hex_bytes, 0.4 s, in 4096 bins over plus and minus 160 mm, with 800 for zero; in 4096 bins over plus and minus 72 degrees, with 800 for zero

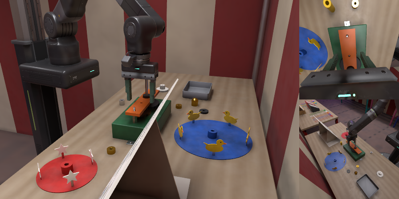R -32 308 776, 0 100 0, -95 0 30, 70. Base. Camera 426, 0 38 93, 100 1 0

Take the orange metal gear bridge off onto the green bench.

8018008B88008008005D3800800800
